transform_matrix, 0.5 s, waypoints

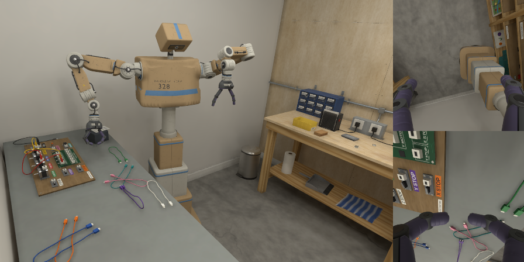R 185 -509 122, 37 -6 -93, -33 92 -19, 25, tips 0 -21 130, 0 21 131. L 314 262 377, 0 0 -100, 0 -100 0, 126, tips 0 75 146, 0 -74 147. Base. Camera 1660 -509 814, -85 37 -38, 38 92 6
right matrix: -0.868 -0.329 0.371 0.185 -0.377 0.924 -0.063 -0.509 -0.322 -0.194 -0.926 0.122; gripper: 0.025; thumb: 0.000 -0.021 0.130; index: 0.000 0.021 0.131
left matrix: 1.000 0.001 -0.002 0.314 0.001 -1.000 0.000 0.262 -0.002 0.000 -1.000 0.377; gripper: 0.126; thumb: 0.000 0.075 0.146; index: 0.000 -0.074 0.147
base: 0.000 0.000 0.000

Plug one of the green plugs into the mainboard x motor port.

right matrix: -0.923 -0.157 0.351 0.212 -0.119 0.985 0.128 -0.376 -0.365 0.076 -0.928 0.031
base: 0.000 0.000 0.001
